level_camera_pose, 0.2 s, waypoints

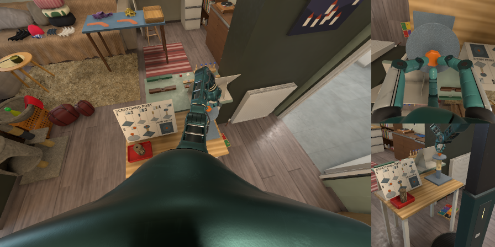R 152 645 500, -1 100 0, -98 -1 19, 20, tips 0 -19 151, 16 9 151, -15 9 150. Base. Camera 971, 0 87 50, 100 0 0
R538661375499600500402499519020t500500500i500500500m500500500 B500500500

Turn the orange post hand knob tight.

R538661374500600500405500469029t500496501i504502502m494503502
